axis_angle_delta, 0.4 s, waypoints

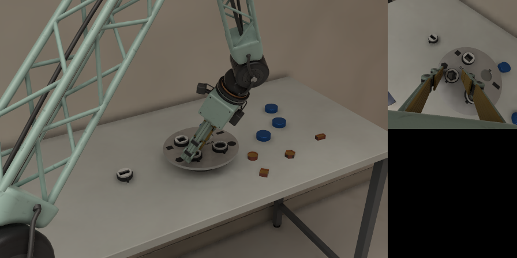R 761 -146 90, 16 47 -87, 95 -32 0, 63. Base. Camera -280 -337 787, 85 15 -51, 15 -99 -4

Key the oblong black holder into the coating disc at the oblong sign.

position: 0.0 0.7 1.3; rotation: 0.05 -0.46 0.89 0.5
